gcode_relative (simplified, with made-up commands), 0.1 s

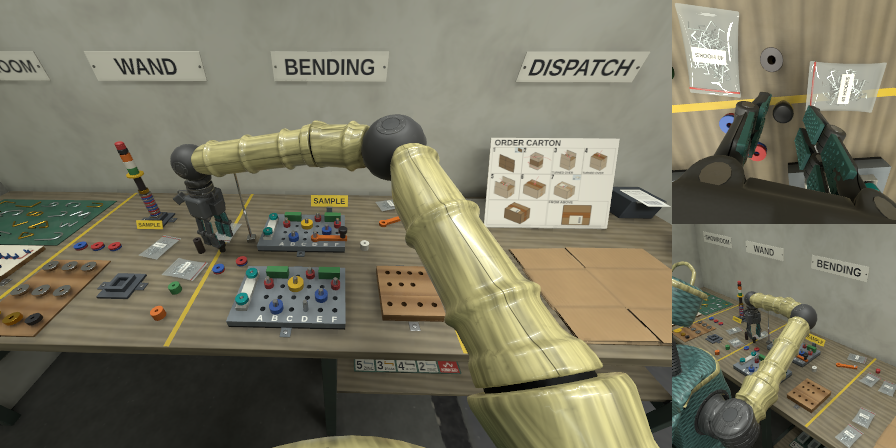R 767 248 842, 1 0 -100, 85 -52 1, 42. Base. Head -9 37. Camera 136 -13 1323, 79 -12 -60, -15 -99 0

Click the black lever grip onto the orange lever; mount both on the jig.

G91 G1 X-0.4 Y0.2 Z-8.9
